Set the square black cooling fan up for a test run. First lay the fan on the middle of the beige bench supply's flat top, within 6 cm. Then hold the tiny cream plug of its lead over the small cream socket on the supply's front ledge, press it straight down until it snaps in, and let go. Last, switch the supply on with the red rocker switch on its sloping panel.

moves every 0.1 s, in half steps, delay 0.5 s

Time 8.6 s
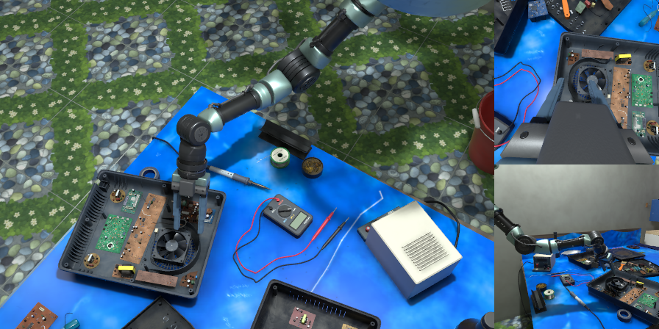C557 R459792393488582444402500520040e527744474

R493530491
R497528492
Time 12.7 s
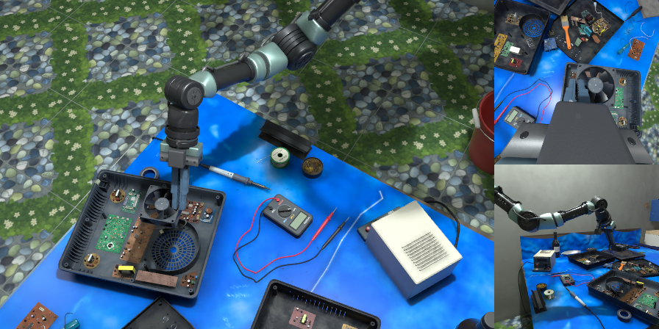C557 R460750388488582443402499520004e523720471

R610494473
R613498472501502498500
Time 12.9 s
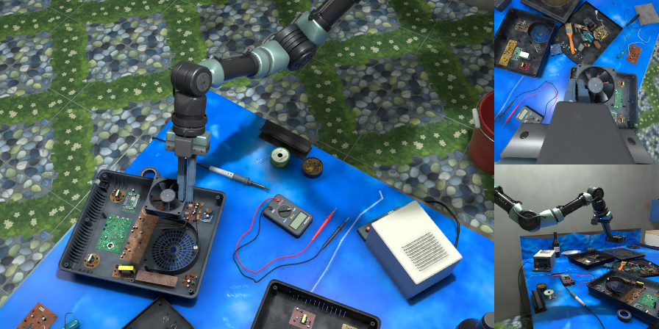C557 R466740387488581443402499520004e523720470

R613500472501502498500
R612502474500502500500
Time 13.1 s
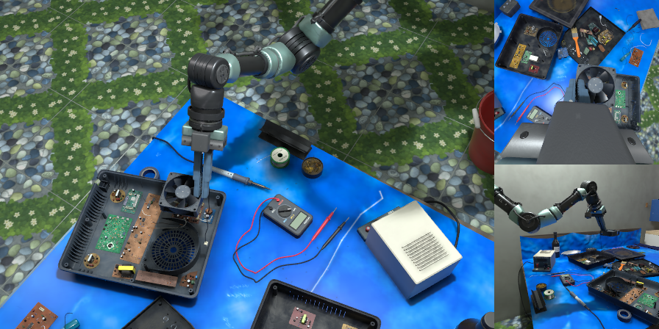C557 R476734385488581443402499520004e525721469

R610504473500502500500
R608504472500502500500
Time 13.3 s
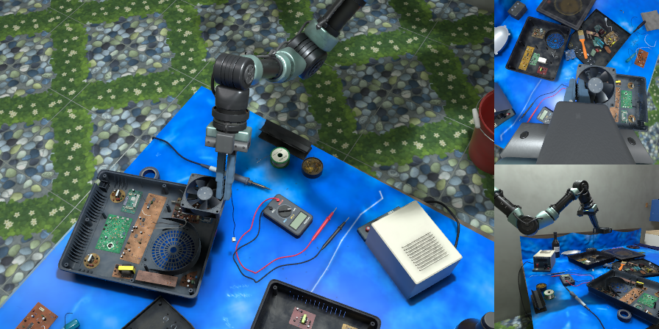C557 R488733382487581443402499521004e529725468

R602514477
R595524478
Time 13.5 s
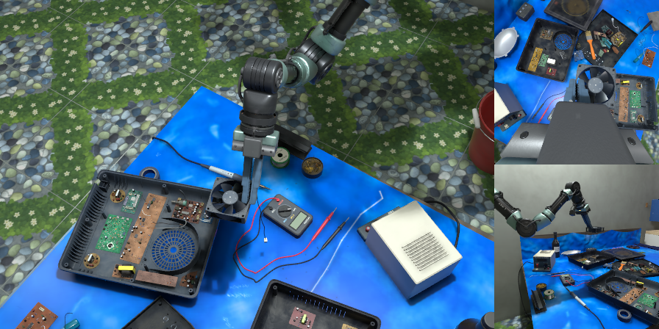C557 R500733379487581444402499522004e534728467

R579528480498500499500
R564530485
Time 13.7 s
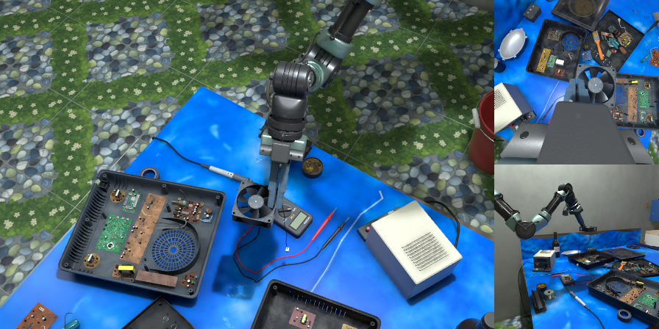C557 R513733376486581444403499523004e538731466

R545522490
R526514495
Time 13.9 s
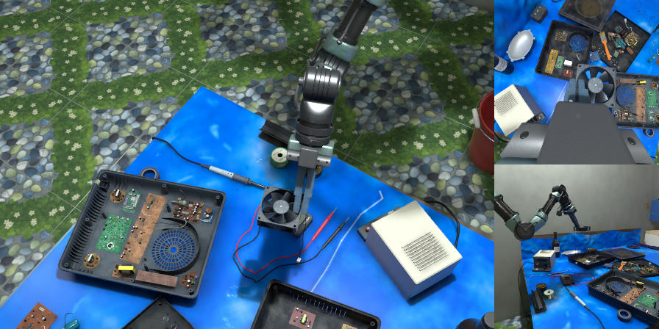C557 R525734373486581444403499524004e543732464

R512508498
hold
